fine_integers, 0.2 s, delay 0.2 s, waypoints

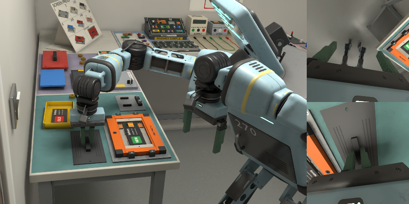R 583 -341 18, 0 0 -100, 93 -38 0, 15. L 431 34 192, 0 0 -100, 0 -100 0, 110. Base. Camera 1082 621 713, -56 -70 -44, -80 59 8
58270,-34074,1825,-26033,-17530,-58,1504,43069,3413,19238,31408,10,-5,11000,0,0,0

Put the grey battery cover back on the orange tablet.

56955,-33889,5820,-26107,-17492,76,0,43073,3416,19238,31408,11,-5,11000,-71,1,-2
